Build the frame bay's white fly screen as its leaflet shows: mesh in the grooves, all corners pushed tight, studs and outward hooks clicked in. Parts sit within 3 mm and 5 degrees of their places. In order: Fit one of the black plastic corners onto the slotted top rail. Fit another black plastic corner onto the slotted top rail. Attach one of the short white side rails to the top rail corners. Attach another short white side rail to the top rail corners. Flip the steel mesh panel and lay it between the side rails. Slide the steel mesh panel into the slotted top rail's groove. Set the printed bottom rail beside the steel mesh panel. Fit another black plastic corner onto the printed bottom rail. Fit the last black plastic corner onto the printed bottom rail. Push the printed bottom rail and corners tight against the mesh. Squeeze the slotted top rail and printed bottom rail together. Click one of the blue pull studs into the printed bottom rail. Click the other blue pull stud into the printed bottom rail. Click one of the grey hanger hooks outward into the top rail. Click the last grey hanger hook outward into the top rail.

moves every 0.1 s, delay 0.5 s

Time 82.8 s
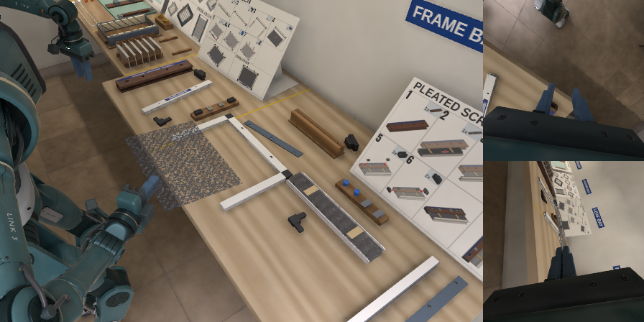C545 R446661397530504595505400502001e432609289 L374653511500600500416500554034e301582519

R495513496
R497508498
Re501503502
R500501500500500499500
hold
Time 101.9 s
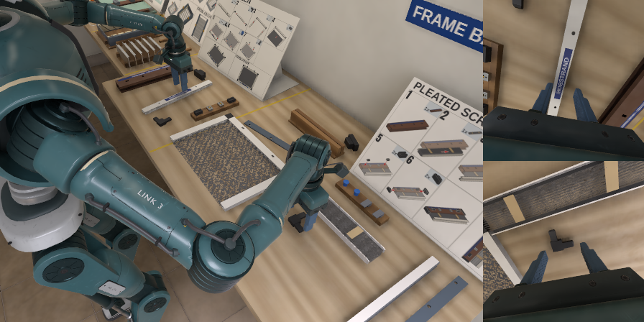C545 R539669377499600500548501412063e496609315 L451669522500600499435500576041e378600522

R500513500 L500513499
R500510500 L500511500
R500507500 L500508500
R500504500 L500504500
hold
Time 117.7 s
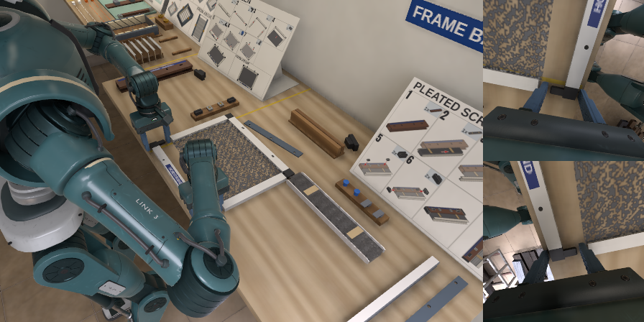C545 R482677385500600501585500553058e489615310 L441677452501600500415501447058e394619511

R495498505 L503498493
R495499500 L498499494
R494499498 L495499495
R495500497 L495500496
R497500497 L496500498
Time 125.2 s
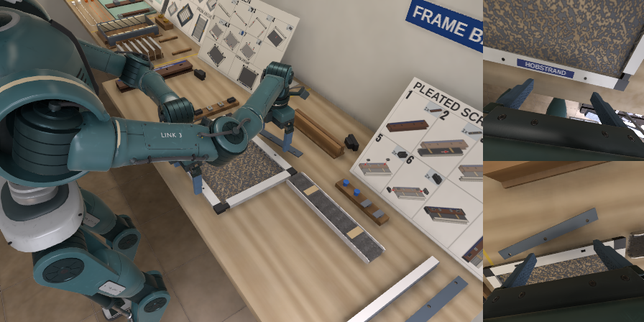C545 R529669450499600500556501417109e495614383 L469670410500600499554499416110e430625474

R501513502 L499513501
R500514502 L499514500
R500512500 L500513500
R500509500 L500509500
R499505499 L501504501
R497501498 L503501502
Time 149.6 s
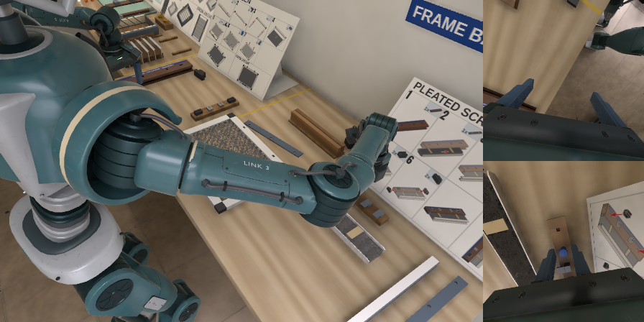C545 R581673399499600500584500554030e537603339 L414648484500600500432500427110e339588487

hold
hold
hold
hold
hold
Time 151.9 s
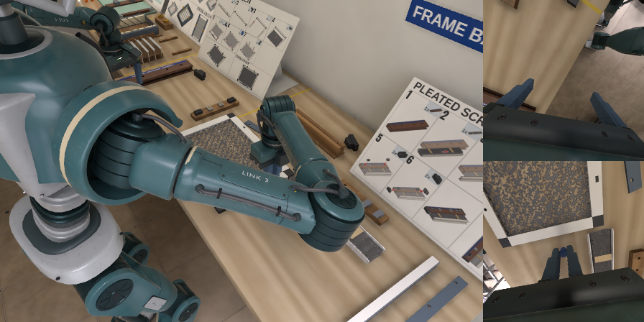C545 R516662403500600500584500554014e536604332 L414648484500600500432500427110e339588487

R476514501
R491514501
R498509500
hold
hold
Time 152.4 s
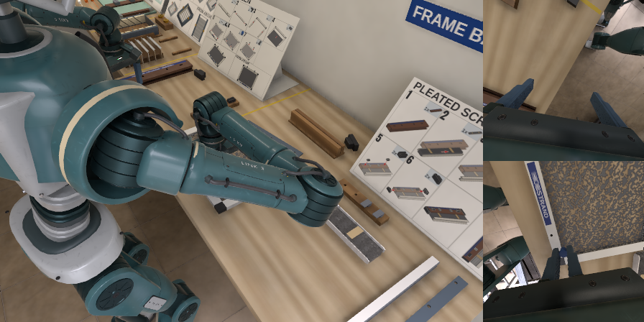C545 R483664404500600499584500554014e533615350 L414648484500600500432500427110e339588487

hold
hold
hold
hold
R501502501
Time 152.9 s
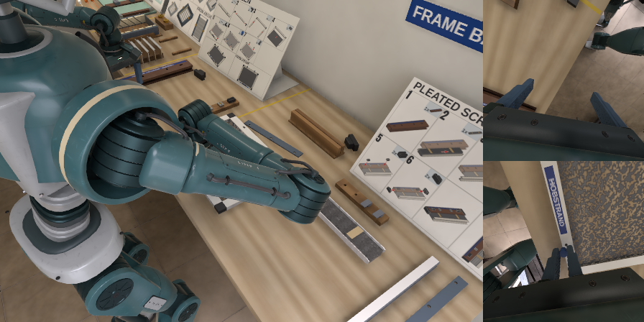C545 R478668405500600499584501554014e531618351 L414648484500600500432500427110e339588487

R502504501500500499500
R503505501
R503506502499500498500
R502506501
R501505501
R500506500
R500507500
R500507500
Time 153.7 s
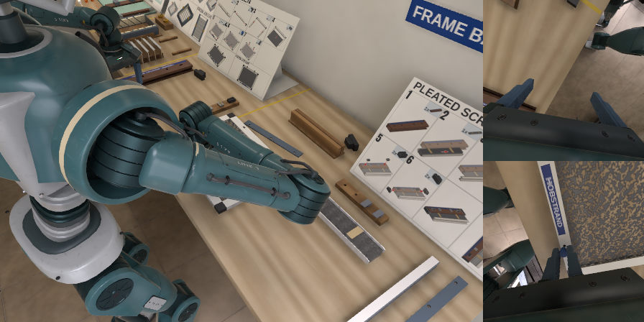C545 R480670405501600499584500554014e531618351 L414648484500600500432500427110e339588487

R500506500
hold
hold
hold
hold
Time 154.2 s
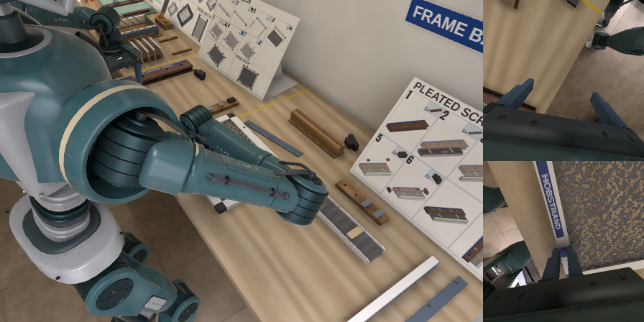C545 R480673405502600498584499554014e530619351 L414648484500600500432500427110e339588487

R500502500
R500500500
R500498500
hold
R500498500
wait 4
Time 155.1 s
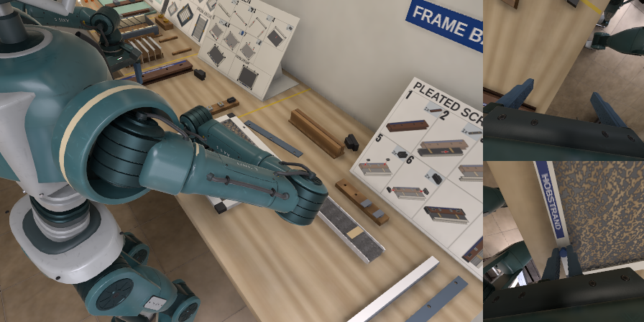C545 R480673405502600498584499554014e530619351 L414648484500600500432500427110e339588487

R501500500
R501501500
R501501500500500500514
R500501500500500500512
R500500500
hold
R500499500
R500492500
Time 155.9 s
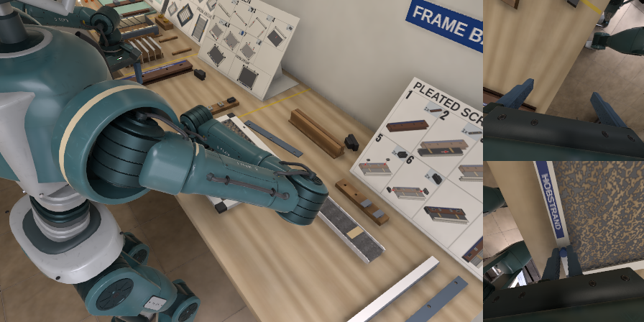C545 R480673405502600499584499554014e530619351 L414648484500600500432500427110e339588487

R500483500500501500504
R504473500500502500500
R510467499500504500500
R527475497500511500500
R544487495500519500500
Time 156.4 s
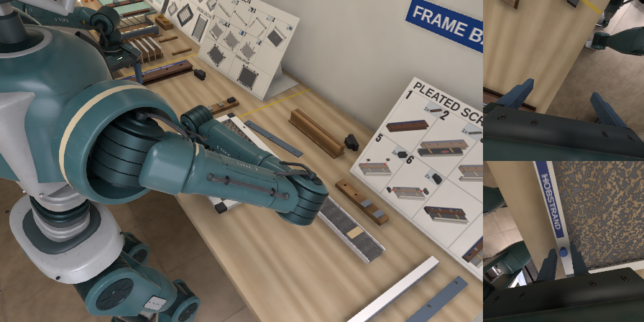C545 R480673405502600498584499554026e530619351 L414648484500600500432500427110e339588487

R558495493500524500500
R566499493501527500500
R569501493501529500500
R569501492500529500500
R569500492500529500500
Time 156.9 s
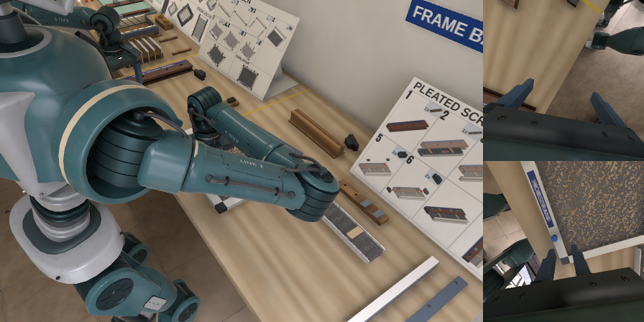C545 R491660404501600498592499539030e535611344 L414648484500600500432500427110e339588487

R569500492500529499500
R569500492501528499500
R568500492501528499500e501493496
R568500492501529500500e502495502
R568500492500529500500e503497510
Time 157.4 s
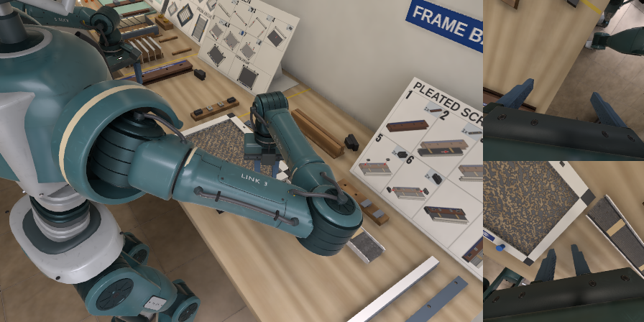C545 R527659399500600499599500487030e535603325 L414648484500600500432500427110e339588487

R567500493500528499500
R563502494500526499500
R548509495500520500500
R532516497500513499500
R516518500500507499500
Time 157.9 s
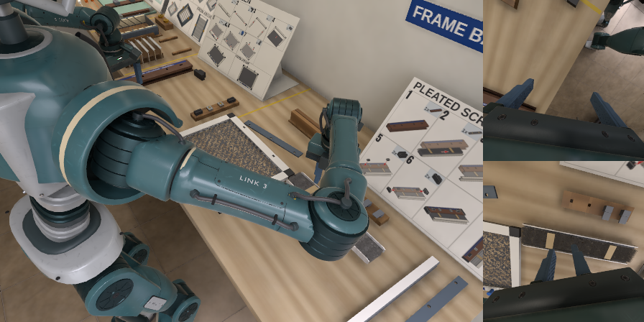C545 R564659394498600500578501438030e536600324 L414648484500600500432500427110e339588487

R505515501500502499500
R500509501
hold
hold
hold
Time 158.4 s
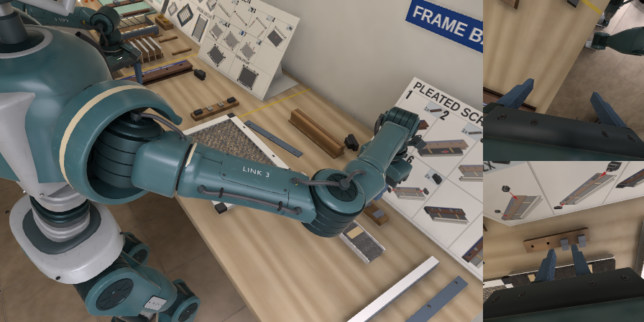C545 R586665391498600501554502416030e537602334 L414648484500600500432500427110e339588487

hold
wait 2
R500504500
R499508500
R499512500
R500513500
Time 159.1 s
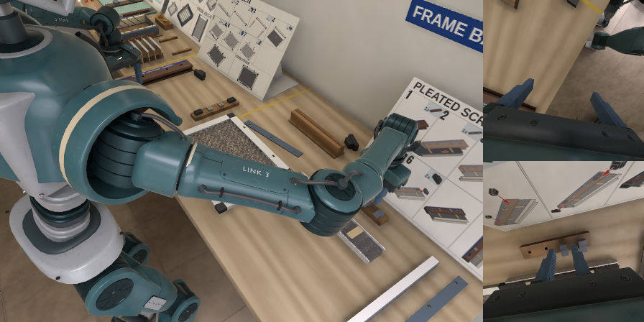C545 R586667391499600501554501416030e537603335 L414648484500600500432500427110e339588487

R500512500
R500509500
hold
R500501500
R500500500500500499470
hold
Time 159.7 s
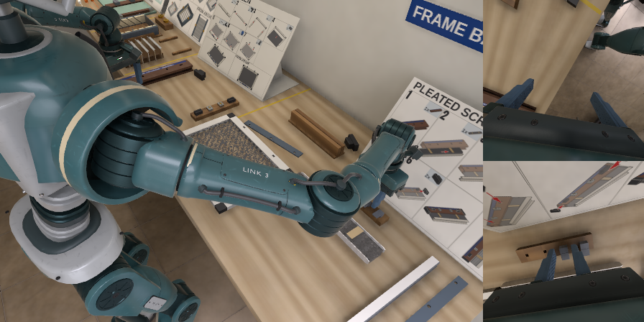C545 R586672391499600501554501416030e537605336 L414648484500600500432500427110e339588487

R500500500500500500500
hold
hold
hold
hold
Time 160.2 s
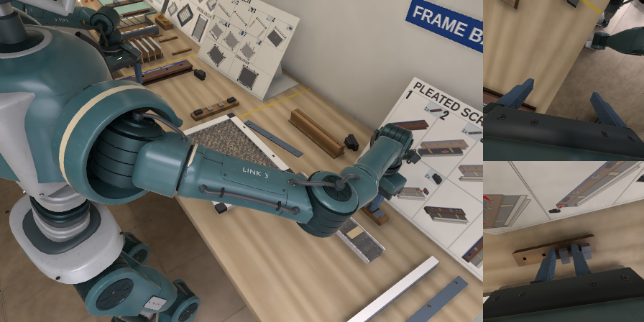C545 R586674391499600501554501416025e537605336 L414648484500600500432500427110e339588487

hold
R500493500
R499485501500499500500
R496476504500496500500
R490474509500490500500
R480482519500478501500
R471492528499467501500
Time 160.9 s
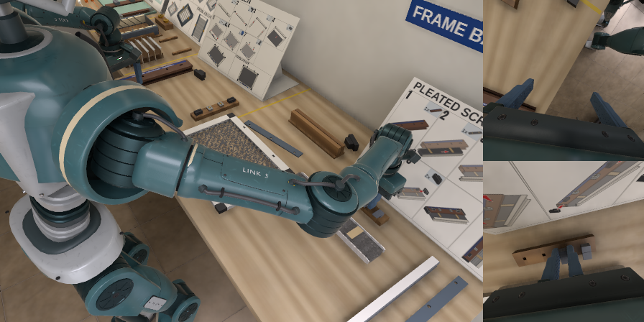C545 R586674391499600501554501416015e537605336 L414648484500600500432500427110e339588487

R464498534499460501500
R461500537500458501500
R461500538501457501500
R461500537500456500500
R461500537500456500500
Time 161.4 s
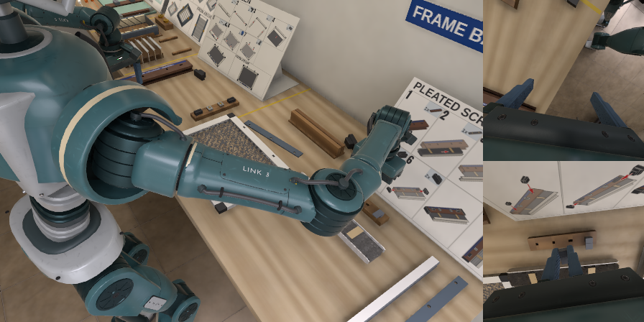C545 R580663397499600501572501431015e538602336 L414648484500600500432500427110e339588487

R461500538500456501500
R461500538500456501500
R460501537500456501500
R461500537501456500500
R461500537501457500500
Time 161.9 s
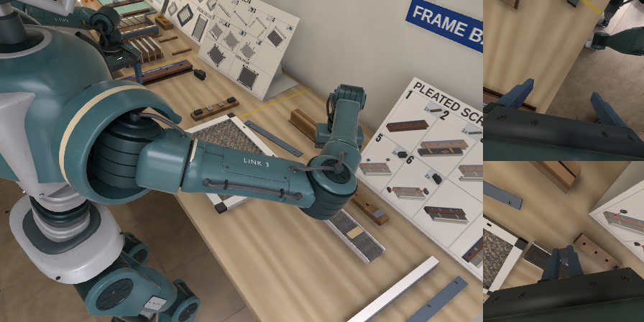C545 R560663417499600500600501504015e537604347 L414648484500600500432500427110e339588487

R461500538501457500500
R461500538500456500500
R461500537500456500500
R461499537501456500500
R462499537501457500500
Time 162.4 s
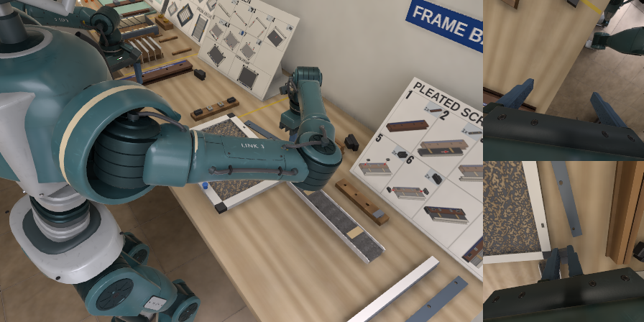C545 R541663436499600499571502571015e535605361 L414648484500600500432500427110e339588487

R464501535501459500500
R471507528501467500500
R480513519500477500500
R490516510500488500500
R496514504
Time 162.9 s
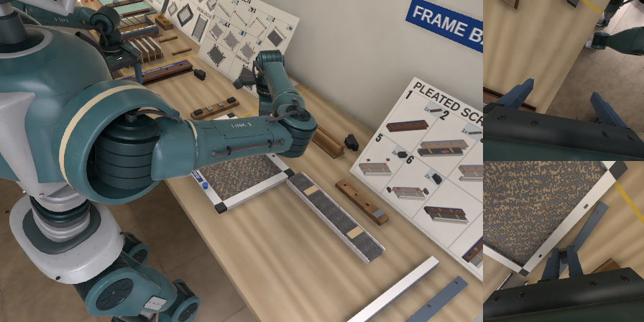C545 R518663458499600500489500599015e524603386 L414648484500600500432500427110e339588487

R500508500500499500500
hold
hold
hold
hold
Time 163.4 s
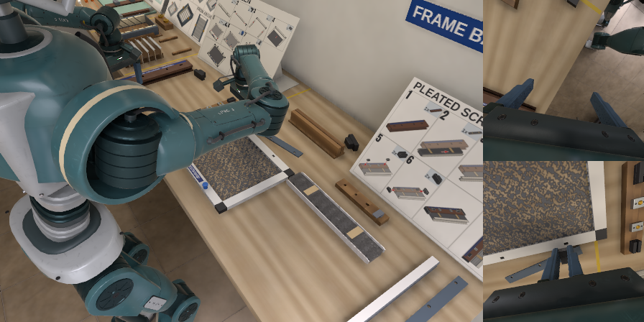C545 R507667470499600500447500585015e516604395 L414648484500600500432500427110e339588487

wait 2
R499502501
R499504501
R498505502500501499500
R499505502
R499505501
R500505500
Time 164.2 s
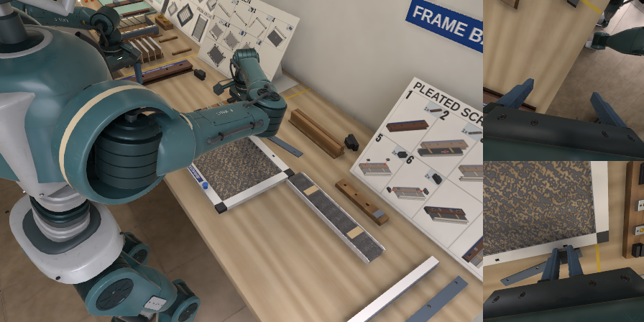C545 R507670470499600500446500584015e515605396 L414648484500600500432500427110e339588487

R500506500
R500507500
R500507500
R500505500
R500505500
